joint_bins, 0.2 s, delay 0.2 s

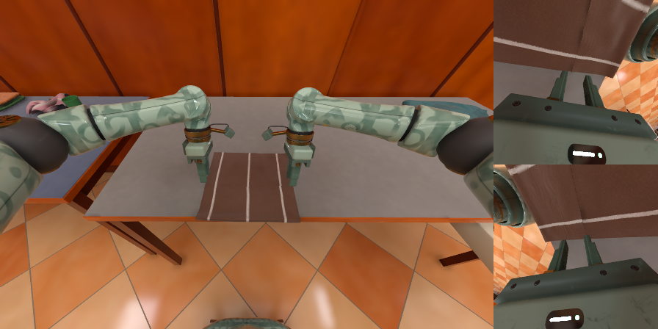R joints 103 28 -95 85 140 -113 4, 523 -138 816, -30 1 -95, 95 -1 -30, 31. L joints 102 25 -94 80 140 -115 3, 537 131 815, -29 0 -96, -96 0 29, 31. Torso joints 190. Base. Head 0 48. Camera 215 0 1220, 67 0 -74, 0 -100 0

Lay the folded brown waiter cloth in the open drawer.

132 135 131 148 109 137 137 86 132 135 131 149 109 137 138 86 128 128 128 128 128 128
